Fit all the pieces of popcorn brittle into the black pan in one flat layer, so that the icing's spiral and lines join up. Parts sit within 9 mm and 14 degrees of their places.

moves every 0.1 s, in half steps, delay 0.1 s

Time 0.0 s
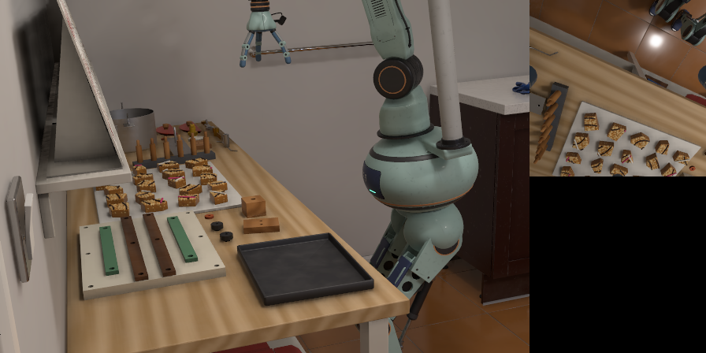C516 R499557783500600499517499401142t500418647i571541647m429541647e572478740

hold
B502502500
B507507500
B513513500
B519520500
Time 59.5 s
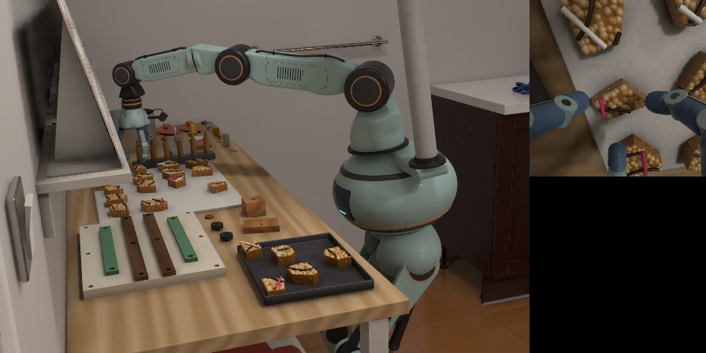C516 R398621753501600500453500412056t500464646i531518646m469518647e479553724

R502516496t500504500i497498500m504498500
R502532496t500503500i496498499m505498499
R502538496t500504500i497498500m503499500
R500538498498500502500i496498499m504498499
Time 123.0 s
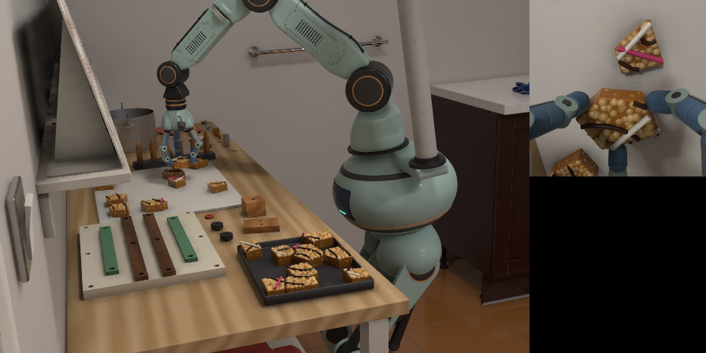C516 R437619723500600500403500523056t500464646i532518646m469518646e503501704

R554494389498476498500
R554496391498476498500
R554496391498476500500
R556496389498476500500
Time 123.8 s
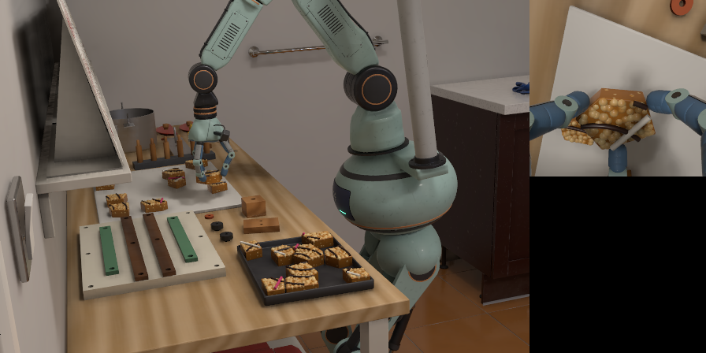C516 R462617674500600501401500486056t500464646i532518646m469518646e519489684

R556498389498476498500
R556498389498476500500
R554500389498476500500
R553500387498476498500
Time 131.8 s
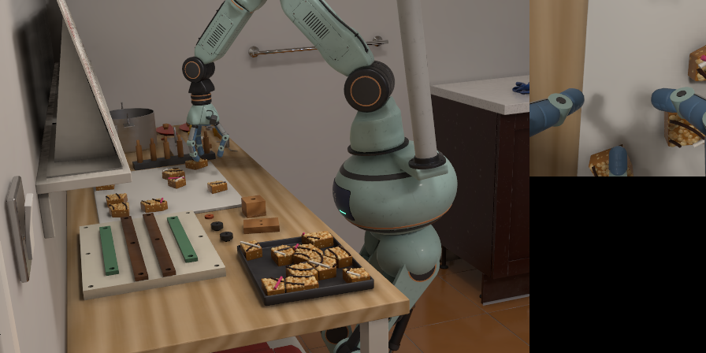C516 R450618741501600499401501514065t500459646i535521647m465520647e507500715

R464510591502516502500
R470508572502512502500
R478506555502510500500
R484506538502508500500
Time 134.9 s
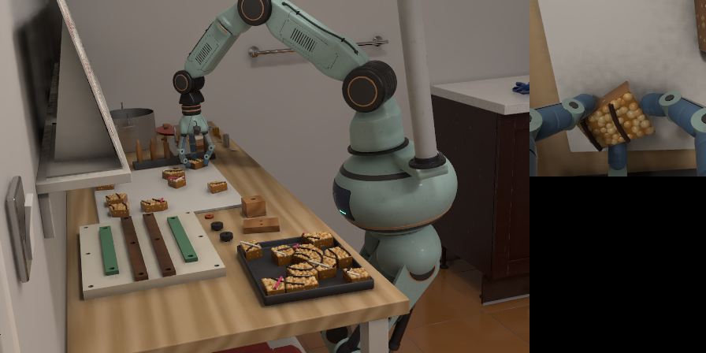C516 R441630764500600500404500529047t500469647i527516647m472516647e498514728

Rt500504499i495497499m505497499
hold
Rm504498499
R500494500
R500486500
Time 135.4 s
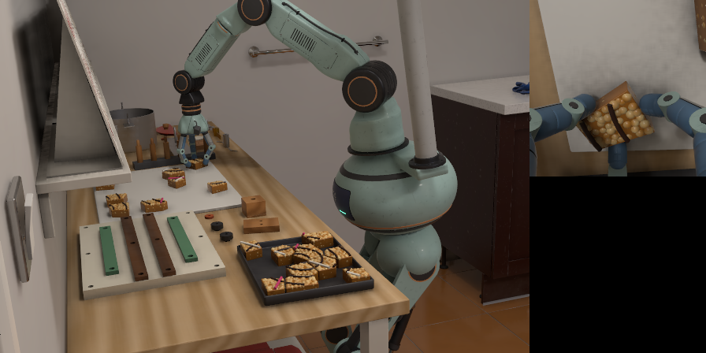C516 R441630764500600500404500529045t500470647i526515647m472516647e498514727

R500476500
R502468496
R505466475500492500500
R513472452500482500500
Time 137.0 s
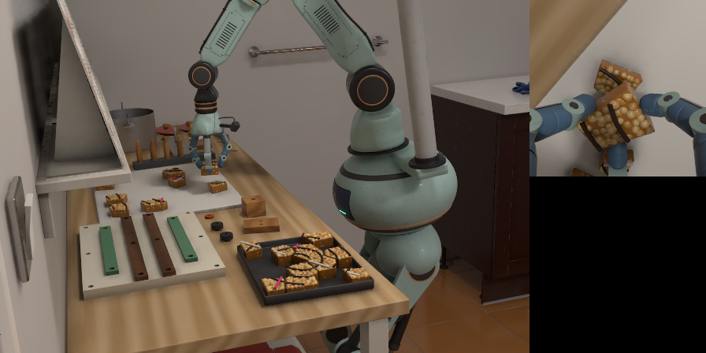C516 R460617693500600500417500444045t500470647i526515647m473516646e517489691

R529498382498458500500
R531500382498458500500
R530498380498456498500
R528498380498458498500
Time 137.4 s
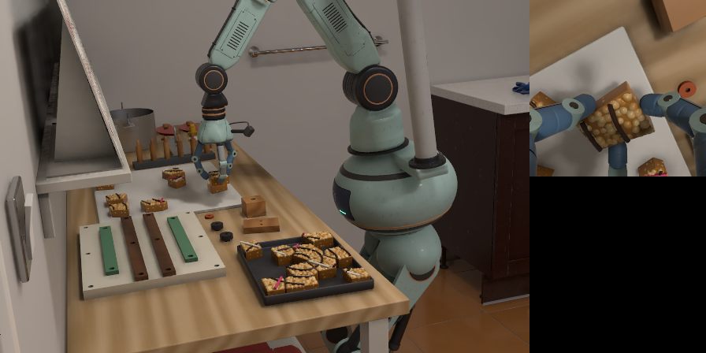C516 R466617667500600500440500420045t500470647i526515647m473516646e521488681

R528500378498458500500
R528500380498458500500i496499498m504497498
R530500378498456498500
R530500380498456498500
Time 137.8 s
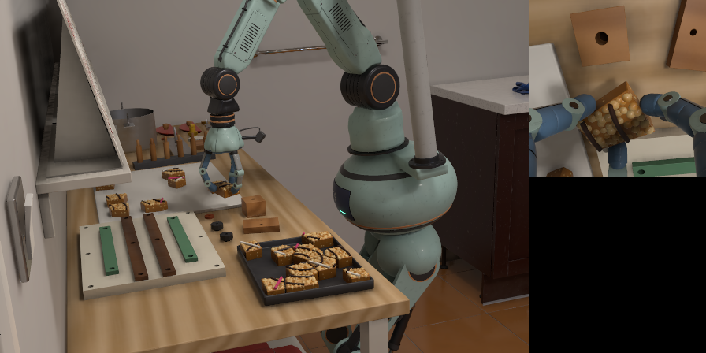C516 R473617640500600500469500405045t500470647i526515647m472516646e522490671

R530502380498458500500
R528502380498458500500
R530502378498456500500
R530504380498456500500
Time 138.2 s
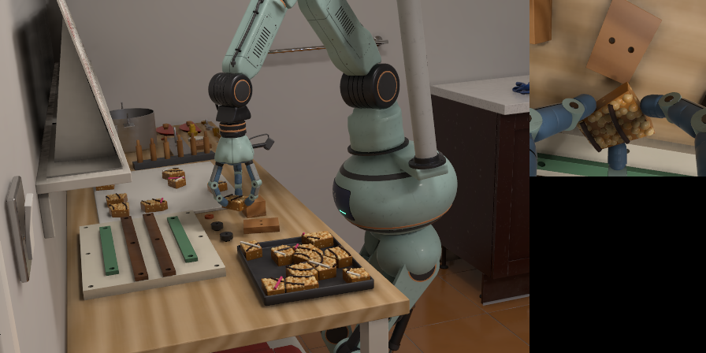C516 R480617614500600500502500400045t500470647i526516646m472516646e523495658

R530504380498458500500
R528504380498458498500
R528506380500456498500
R529506384500458500500
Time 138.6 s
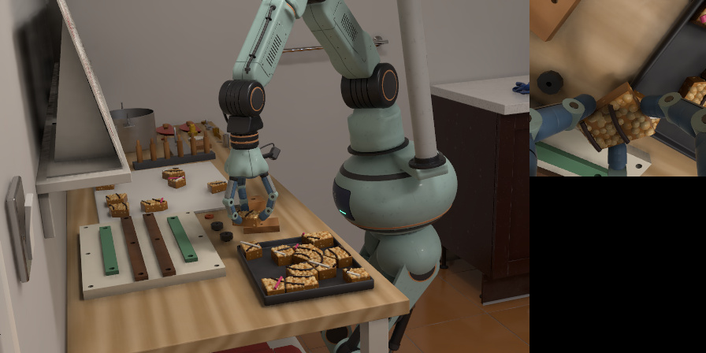C516 R487617588500600500535500406045t500470647i526516646m472516646e524504643

R528506392498462500500
R526508408498466500500
R520508427498474500500i497497499m504498499
R514506444498480500500
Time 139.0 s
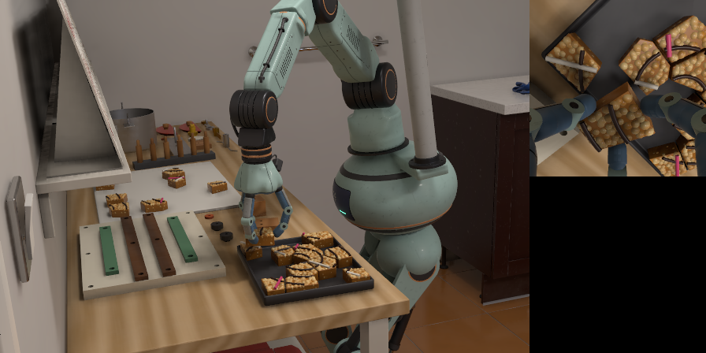C516 R493619565500600501560500420045t500470647i526516646m472516646e526514631

R510504461498486500500
R507504475498492500500
R503502490498496500500
hold
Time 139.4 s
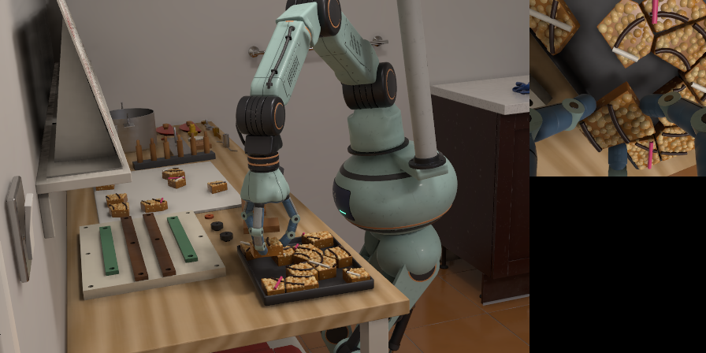C516 R495620557500600500567500426045t500470647i526515646m472516646e526518627

hold
hold
R498512504
R499526506
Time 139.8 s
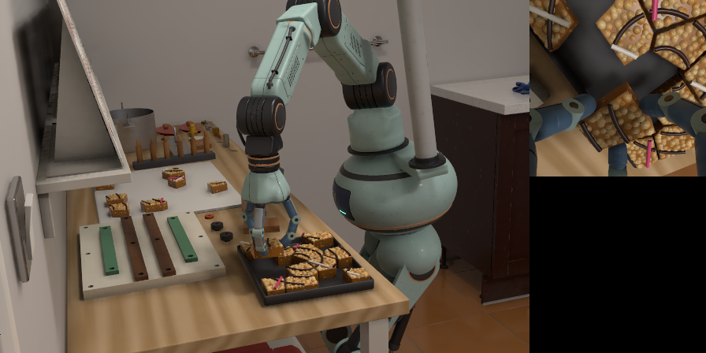C516 R495620557500600499567500426045t500470647i526515646m472516646e526518628

R498532504i497499500m505497499
R500530502
R502530502
R500530500
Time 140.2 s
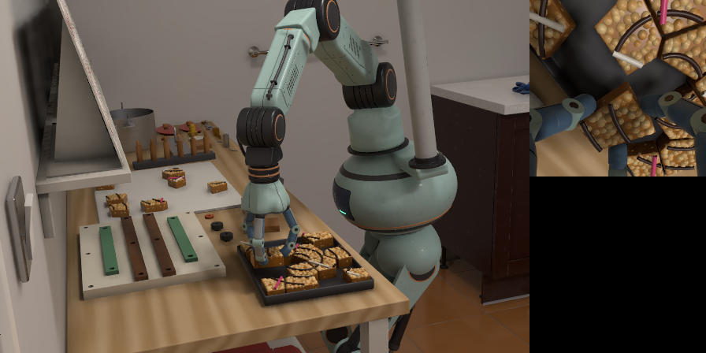C516 R495627558500600500567500426045t500470647i526516647m473516646e525520626

R500522500
R500514500
hold
hold
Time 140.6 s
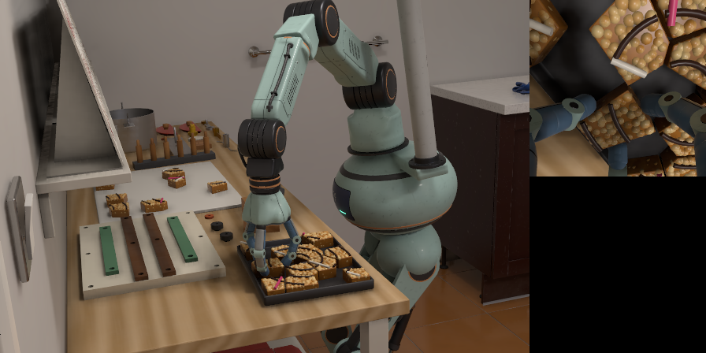C516 R495631558500600500567500426045t500470647i526516647m473516646e525522625

hold
Rt500503499m503498499
Rt500501500i499499500m501499500
R500500500t500499500i501501500m499501500
Rt500496500i503502500m497502500
Rt500495500i504503500m496502500
Ri504502500
Rt500497500m499500500
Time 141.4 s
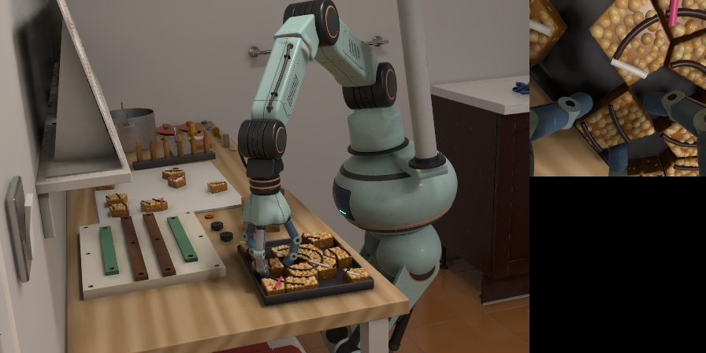C516 R495631558500600500567500426054t500465647i530518647m469518646e525522625

hold
R500498500
R500490500
R498482500
R495470507500502502500
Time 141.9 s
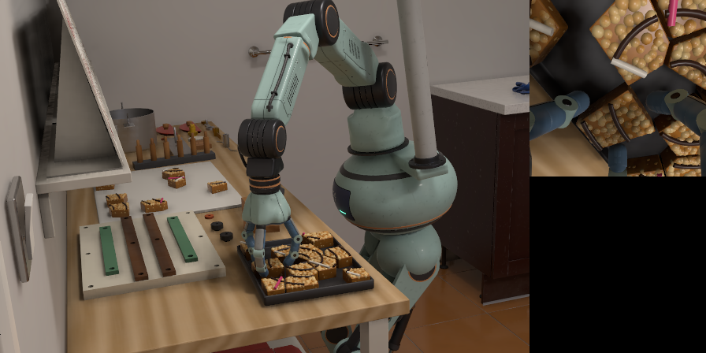C516 R494630558500600499567500426056t500464647i531518647m469518646e525521626

R486460520500506502500
R467464544498514504500
R449476566498522504500
R435480584499528506500
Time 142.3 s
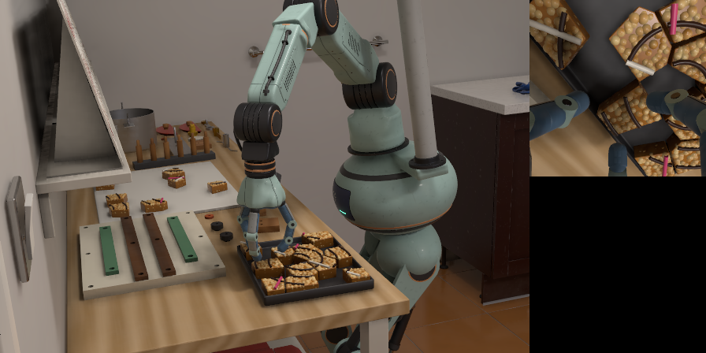C516 R489622565497600499561501421056t500464647i531518647m469518646e523513633

R427482597497532508500
R425486601495534509500
R425488601495534509500
R423488601495536509500
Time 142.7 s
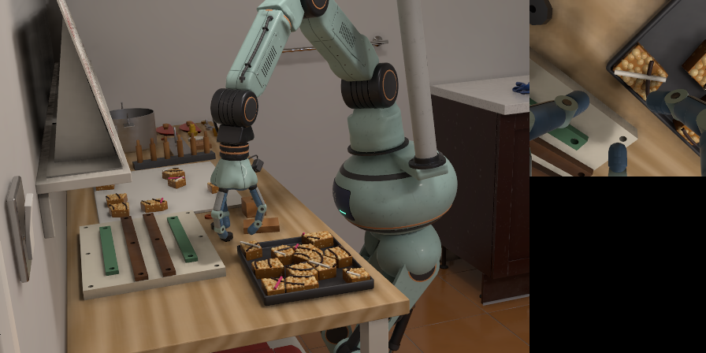C516 R473619586491600496540500408056t500464647i531518647m469518646e519504647

R423490601495534509500
R423492601495534509500
R425492601493534509500
R425494601493534509500
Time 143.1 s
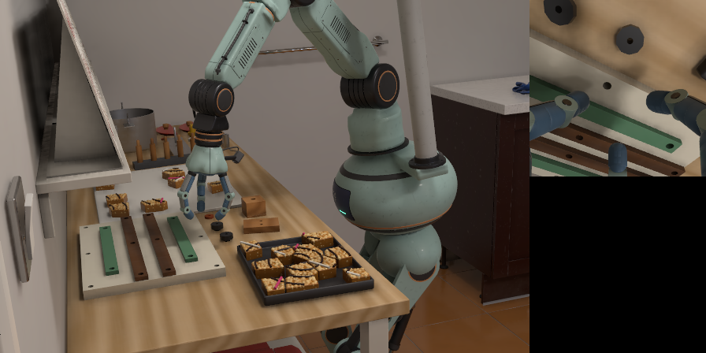C516 R456617609484599495514497401056t500464647i531518647m469518646e515500659

R423494601493534507500
R423496601491534507500
R423496601491534509500
R423496603491534509500
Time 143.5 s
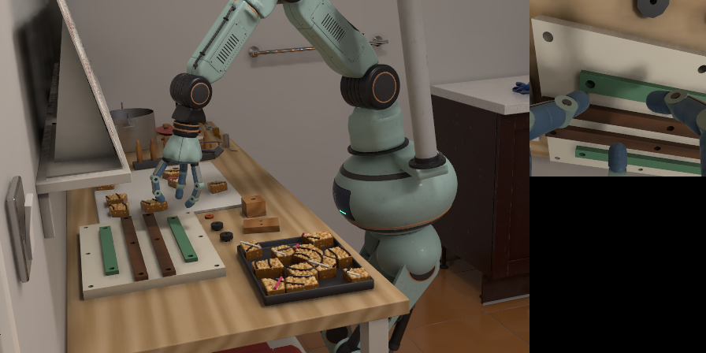C516 R439616631477597493488490401056t500464647i531518647m469518646e510499669

R423496601489534507500
R425496601489532507500
R423498603489532507500
R423498603489532507500
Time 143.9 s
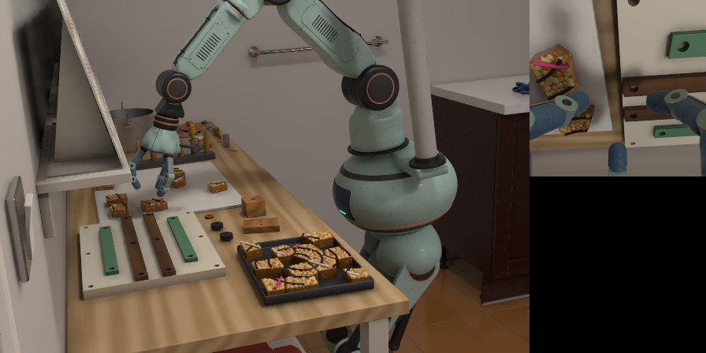C516 R421615654470595491465480408056t500464647i531518647m469518646e504501679

R423500601487534508500
R425500601487534508500
R425500601487532508500
R425502603485532508500
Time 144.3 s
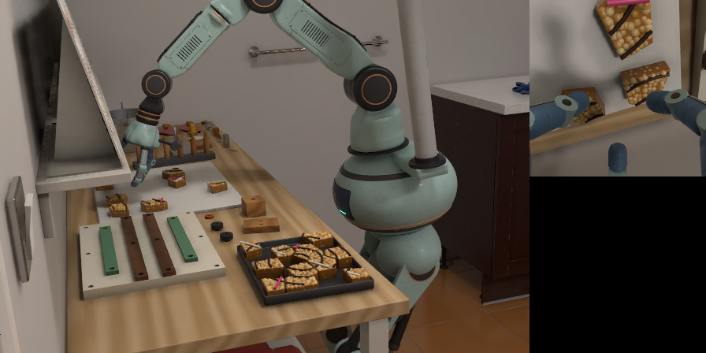C516 R404615676463592490444469423056t500464647i531518647m469518646e496507690

R425504601485530506500
R423504603485532506500
R425506601483532508500
R432506590485528508500
